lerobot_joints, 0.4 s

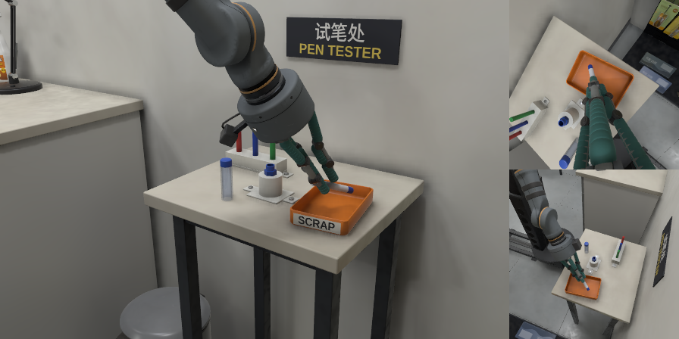R joints 102 -63 76 62 44 16 -75, 543 -517 64, 53 -21 -82, -25 -96 9, 14. Torso joints 881. Camera -110 -878 362, 74 57 -35, 61 -79 -2
{"j1.pos": 102.4, "j2.pos": -62.6, "j3.pos": 75.6, "j4.pos": 62.0, "j5.pos": 44.4, "j6.pos": 15.6, "j7.pos": -75.2, "grip.pos": 11, "t1.pos": 880.9}

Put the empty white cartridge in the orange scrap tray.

{"j1.pos": 102.8, "j2.pos": -63.1, "j3.pos": 78.6, "j4.pos": 59.4, "j5.pos": 45.4, "j6.pos": 15.4, "j7.pos": -76.0, "grip.pos": 6, "t1.pos": 880.9}
